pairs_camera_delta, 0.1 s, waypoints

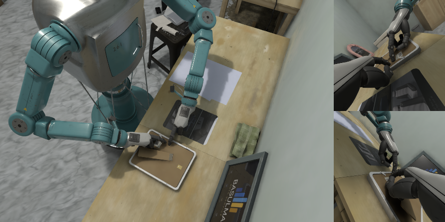R -72 146 995, 31 47 83, 95 -12 -28, 0, tips 33 78 94, 28 112 120, 6 40 64. L 47 96 1025, -9 71 70, 26 -66 70, 0, tips 33 -78 94, 35 -112 120, 6 -40 64. Camera 942, -1 -48 -88

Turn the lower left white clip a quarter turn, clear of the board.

R: position x=-1 y=+0 z=-1 rotation rx=+0.3 ry=-0.5 rz=+0.2 thumb thumb_x=+0 thumb_y=+1 thumb_z=+1 index index_x=+3 index_y=-6 index_z=+2 middle middle_x=+0 middle_y=-1 middle_z=+1 | L: position x=-1 y=+4 z=+25 rotation rx=+5.0 ry=+2.6 rz=-0.3 thumb thumb_x=+0 thumb_y=+0 thumb_z=+1 index index_x=-5 index_y=+35 index_z=+6 middle middle_x=+0 middle_y=+0 middle_z=+0
